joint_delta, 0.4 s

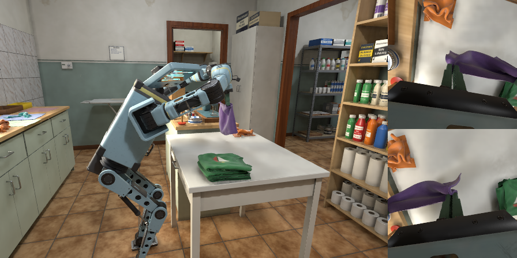R joints 146 22 -82 82 100 -104 63, 553 -100 1112, 21 0 -98, -1 -100 0, 4. L joints 153 20 -92 80 -73 97 -120, 556 83 1114, 21 -1 -98, -2 -100 0, 5. Torso joints 338. Base. Camera 7 -1364 1291, 24 94 -25, 97 -25 1

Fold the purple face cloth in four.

R500500500500500500501496 L500500500500500500500501 B500500500
